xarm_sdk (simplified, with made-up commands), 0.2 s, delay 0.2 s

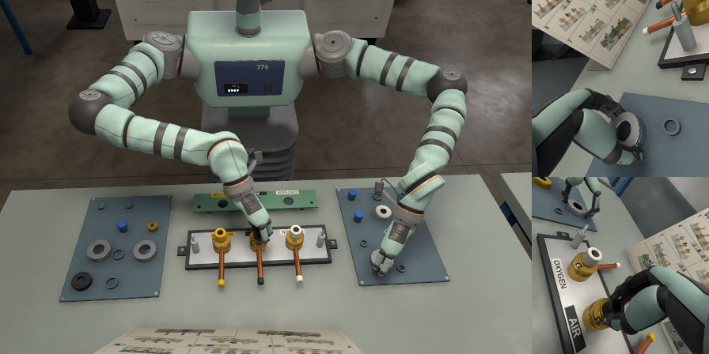R 544 1 72, -1 2 -100, 87 50 0, 18, tips 13 23 105, 20 53 105, 5 54 105. L 601 282 20, 0 0 -100, -87 50 0, 48, tips 13 -8 104, 20 -69 105, 5 -70 105. Base. Camera 988 -31 771, -65 7 -75, 7 100 2
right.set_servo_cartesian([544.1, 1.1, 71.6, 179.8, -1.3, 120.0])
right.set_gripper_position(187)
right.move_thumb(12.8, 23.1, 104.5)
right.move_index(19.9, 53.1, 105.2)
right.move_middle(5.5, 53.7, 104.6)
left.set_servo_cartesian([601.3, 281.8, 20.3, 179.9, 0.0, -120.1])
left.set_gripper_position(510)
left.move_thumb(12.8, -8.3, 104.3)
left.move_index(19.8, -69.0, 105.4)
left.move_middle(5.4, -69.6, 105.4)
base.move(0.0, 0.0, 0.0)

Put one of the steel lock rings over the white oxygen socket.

right.set_servo_cartesian([544.1, 1.0, 71.3, 179.7, -1.3, 120.0])
right.set_gripper_position(28)
right.move_thumb(12.9, 41.1, 98.6)
right.move_index(19.1, 44.9, 103.0)
right.move_middle(5.1, 45.6, 101.5)
left.set_servo_cartesian([601.1, 281.8, 20.3, 179.9, 0.0, -120.1])
left.set_gripper_position(327)
left.move_thumb(14.6, -30.3, 101.3)
left.move_index(18.9, -59.3, 104.4)
left.move_middle(5.4, -60.8, 103.5)
base.move(0.1, 0.2, 0.0)
